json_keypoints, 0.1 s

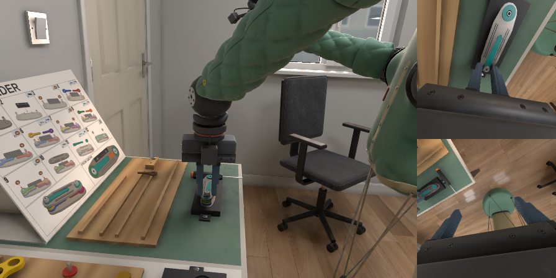R 537 84 1114, 0 0 -100, 0 -100 0, 110. L 552 432 872, 0 0 -100, -93 -37 0, 19. Base. Camera 359 993 1190, 31 -89 -32, -94 -34 4
{"right": {"points": [537.2, 83.9, 1234.3, 537.0, 148.6, 1114.2, 536.9, 18.6, 1114.5]}, "left": {"points": [552.6, 432.1, 991.6, 533.9, 424.3, 871.7, 570.4, 438.9, 871.5]}, "base": [0.0, 0.0, 0.000]}

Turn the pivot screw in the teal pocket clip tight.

{"right": {"points": [537.3, 84.1, 1234.3, 537.0, 148.7, 1114.1, 537.0, 18.7, 1114.5]}, "left": {"points": [551.6, 431.0, 992.1, 534.9, 422.0, 872.0, 569.5, 440.7, 872.2]}, "base": [0.0, -0.1, 0.000]}
